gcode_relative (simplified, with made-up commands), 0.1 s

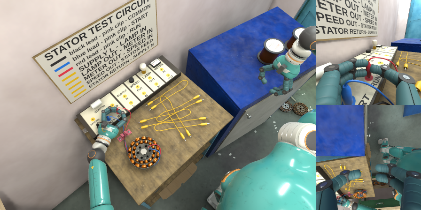R 264 -369 213, 6 25 -97, -97 23 0, 29, tips 0 -24 129, 12 22 130, -12 22 130. L 713 58 61, 44 -90 -3, -90 -44 -8, 3, tips 0 11 129, 12 -8 130, -12 -10 130. Base. Camera 253 241 942, 34 -32 -88, -73 -68 -3

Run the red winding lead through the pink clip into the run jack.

T1 G91 G1 X0.0 Y0.0 Z0.0 A0.0 B0.0 C0.0 S29.3
T2 G91 G1 X-0.3 Y0.0 Z-3.8 A0.0 B0.0 C0.0 S0.0
